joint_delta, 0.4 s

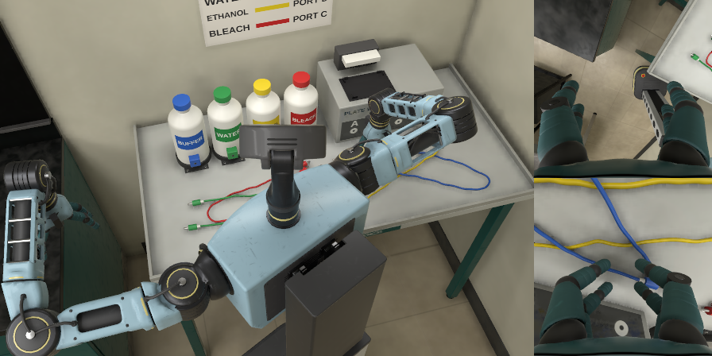R joints 58 108 -91 103 93 -57 -93, 277 -559 43, 1 0 -100, 5 100 0, 31, tips 19 -24 131, 19 23 131, -19 24 131, -19 -23 131. L joints 99 76 -75 108 -80 112 -57, 409 365 316, 0 0 -100, 0 -100 0, 112, tips 19 66 131, 19 -66 131, -19 -66 131, -19 66 131. Torso joints 769. Base. Camera -389 349 1325, 50 -35 -79, -62 -79 -4

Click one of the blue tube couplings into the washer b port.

R497487531514489474167500t500500500i500500499m500500500r500499501 B500500500
